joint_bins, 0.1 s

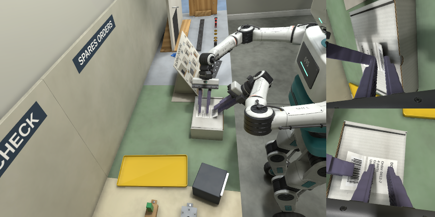R joints 83 25 -86 79 -79 63 -40, 543 6 96, 5 51 -86, 100 -2 4, 27. L joints 89 13 -102 119 -139 93 18, 471 3 109, 70 -1 -72, -72 1 -70, 15. Torso joints 386. Base. Camera 499 795 891, 23 -69 -69, -97 -18 -14

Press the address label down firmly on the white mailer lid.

128 129 128 130 127 126 129 54 129 128 130 133 130 133 131 30 128 128 128 128
